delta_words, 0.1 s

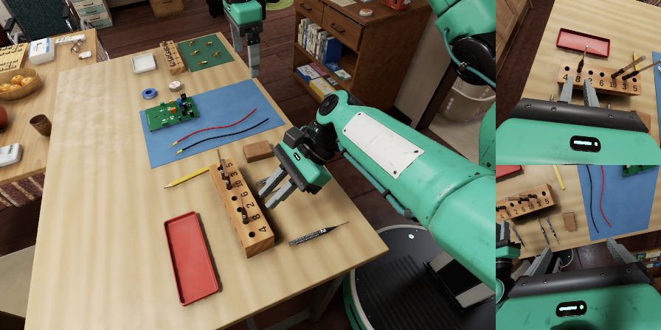R -28 306 566, 0 100 0, -31 0 95, 110. L 7 462 300, -64 71 -29, -40 0 92, 21. Camera 583, -6 77 64, 100 8 0

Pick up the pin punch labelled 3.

R right 0 tipaway 0 L left 14 down 12 near 4
